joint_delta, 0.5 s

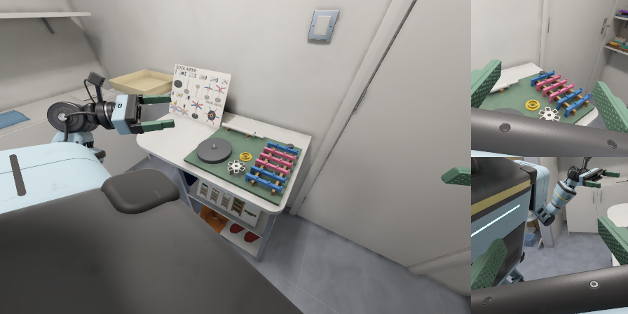R joints 71 27 -16 113 -47 85 -39, 360 -100 382, -46 88 -7, 88 47 7, 110. L joints 7 37 66 128 -70 70 -38, 355 455 317, 85 -52 -7, -52 -84 -13, 110. Torso joints 429. Base. Head 40 44. Camera 164 51 523, 56 47 -69, 64 -77 0

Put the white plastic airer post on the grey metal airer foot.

R502498498499499500500500 L501500499497501501498500 B527562565
